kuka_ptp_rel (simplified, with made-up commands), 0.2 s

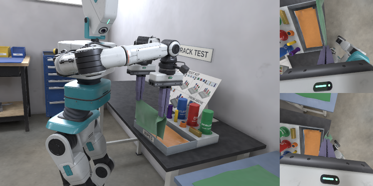R joints 106 47 -92 94 -79 99 96, 484 -251 183, 0 -1 -100, -75 -66 0, 3. L joints 106 -3 -86 89 -74 93 44, 350 -96 184, 0 -1 -100, -75 -66 1, 2. Torso joints 359. Base. Camera 555 -1044 489, -20 94 -28, 97 23 8

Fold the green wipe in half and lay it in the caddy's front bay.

R: GRIP(2.3)
L: GRIP(1.6)
